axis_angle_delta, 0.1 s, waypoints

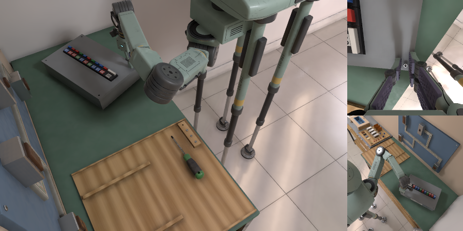R 458 -180 95, 0 0 -100, -90 -43 0, 15. Base. Camera 792 680 923, -32 -51 -80, -84 54 -1

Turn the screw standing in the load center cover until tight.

position: 0.3 0.5 0.0; rotation: 0.00 0.00 1.00 52.6
base: 0.0 -0.1 0.0
